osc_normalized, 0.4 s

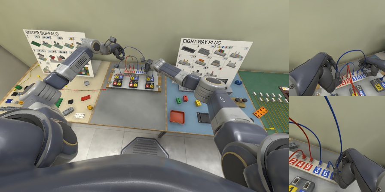R 697 56 56, 9 44 -90, 100 -4 8, 1, tips 18 34 106, 20 54 109, 7 45 62, -10 43 56, -22 42 51. L 666 201 189, 9 -49 -87, -100 -5 -7, 1, tips 18 -34 107, 19 -54 108, 6 -45 62, -10 -43 56, -22 -42 51. Base. Camera 100 7 664, 49 5 -87, 9 -100 0

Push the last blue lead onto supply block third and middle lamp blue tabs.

[-0.015, 0.000, -0.077, 0.000, 0.000, 0.000, 1.00, 0.004, 0.050, -0.025, 0.007, -0.039, -0.031, 0.000, 0.000, 0.000, 0.000, 0.000, 0.000, 0.000, 0.000, 0.000, -0.002, 0.000, 0.002, 0.000, 0.000, 0.000, 1.00, 0.000, 0.000, 0.000, 0.000, 0.000, 0.000, 0.000, 0.000, 0.000, 0.000, 0.000, 0.000, 0.000, 0.000, 0.000, 0.000, 0.000, 0.000]
